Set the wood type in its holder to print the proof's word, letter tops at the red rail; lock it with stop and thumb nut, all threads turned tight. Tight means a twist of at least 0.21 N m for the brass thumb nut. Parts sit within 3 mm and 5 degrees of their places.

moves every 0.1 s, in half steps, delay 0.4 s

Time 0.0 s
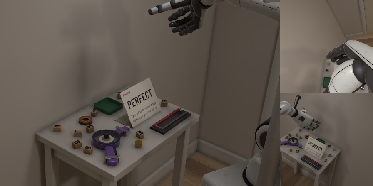C528 R532630655417548529551542575136t521485675i530648677m506649678r482650673l460647646e646607542

hold
Ri499500500m500498500
Ri497500500m500473498r500485502l500497502
Ri494500500m501437479r501441491l502469509
Ri493500499m502423446r502416458l509424494
Rm503445439r503430424l511414454
Rm502477457r501468434l507445436
R502500501m501495484r501494466l501486451
Rm500498491r501500492l499502478
Ri499501500m500500493r501500497l501501492
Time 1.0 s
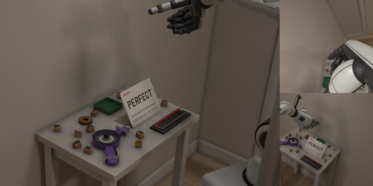C528 R532630655417548529551542575098t521484675i522644678m508564620r485557613l469557622e646607542

R490508501494504498500t500506501i500496500l501500496
R476520501482510498500t500511501i500490500
R457536504471516493500t500513501i500488500
R446550503463522491500t500513500i500489500
R440560505460528489500t500512500i500488500
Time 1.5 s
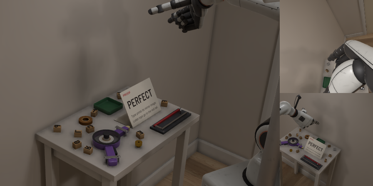C528 R531631655418549529552544574095t521486676i521642678m509562606r486556594l470555586e645607543

R438562504461530490500t500512500i500488500
R441564503464530489500t500513500i500489500
R447564502467532489500t500512500i500488500
R448568503470532488500t500511500i500488500
R448572503473532487500t500510500i500495500
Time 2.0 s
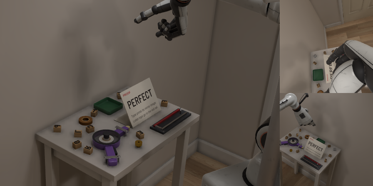C528 R518645656429564529570558542064t522506677i522622678m509562605r486556593l469555585e624603561

R451574502475532487500t500509500i500495500
R453580503477534488500t500508499i500489498m500500498r500501499l501501498
R457590504480532487500t500499500i500497500m500500501r500501500l501500499
R463600503481528485500t500501500i500498500m500500501
R472596503482520487500i500504501r500500501
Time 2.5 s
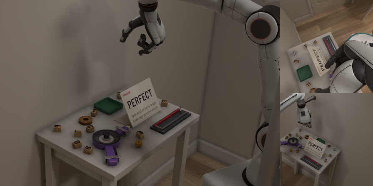C528 R504665656448580529584554501040t522524677i522609678m509562605r486556593l469555585e596609578

R483590504486514489500
R496558502493506493500
R501524498
hold
hold
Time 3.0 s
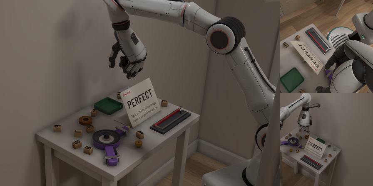C528 R496691657466591525587540472035t522527676i522605678m509562606r486557593l470555584e574624591

hold
hold
hold
R504496500
hold
R504496500
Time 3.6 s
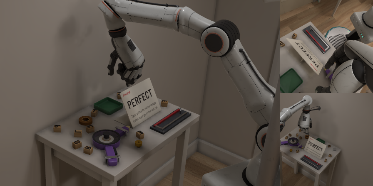C528 R496694657467591524588539471035t522527676i522606678m509562606r486557594l470555584e573625592

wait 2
R503488495512490496500t500503500i500497500
R505478489525478490500t500505500i500495500m500500499
R506480483536464485500t501517497i501483497m500500496r500501497l500501497
R507490485539454480500t500501500i500498500m500501500r500500501l500501500
R506498487538446477500t499498501m500500502r500500501l500500501
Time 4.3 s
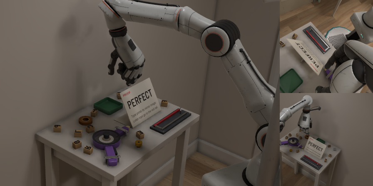C528 R496693657468591526589539475035t522527676i522605678m509562606r486557594l470555584e574624591

R505502489534444476500i499507501
R504506490527442477500m500500501
R503508492521438475500t500499500i499501500
R500508496516438475500
R497510501512438474500
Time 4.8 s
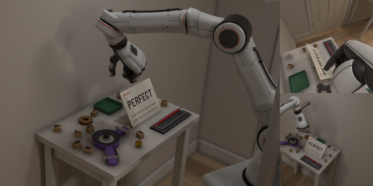C528 R497691655468585541594522527028t521532677i522601678m509562606r486557594l470555585e582615578

R492514505505438473500
R490514505501438472500
R486516508497438472500
R484518511495436471500
R479520515494436472500
